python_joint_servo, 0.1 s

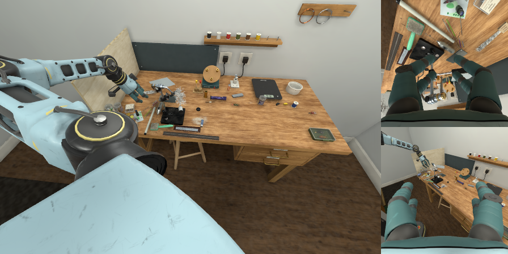R joints 52 25 -17 77 -71 91 -146, 543 -93 416, -5 97 -23, 100 5 -1, 112, tips 19 -66 131, 19 66 131, -19 66 131, -19 -66 131. L joints 74 123 -98 94 -68 44 44, 275 667 177, 44 7 -89, 9 99 12, 33, tips 19 24 131, 19 -25 131, -19 -25 131, -19 25 131. Torso joints 726. Camera 100 60 660, 39 48 -79, 78 -63 0
right.servo_j([0.913, 0.433, -0.291, 1.342, -1.240, 1.582, -2.549])
right.gripper.move(0.112)
right.move_thumb(0.019, -0.066, 0.131)
right.move_index(0.019, 0.066, 0.131)
right.move_middle(-0.019, 0.066, 0.131)
right.move_ring(-0.019, -0.066, 0.131)
left.servo_j([1.289, 2.147, -1.712, 1.642, -1.186, 0.768, 0.766])
left.gripper.move(0.033)
left.move_thumb(0.019, 0.024, 0.131)
left.move_index(0.019, -0.025, 0.131)
left.move_middle(-0.019, -0.025, 0.131)
left.move_ring(-0.019, 0.025, 0.131)
torso.move(0.726)

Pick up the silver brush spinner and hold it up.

left.servo_j([1.301, 2.059, -1.853, 1.551, -1.112, 0.588, 0.948])
left.move_thumb(0.019, 0.025, 0.131)
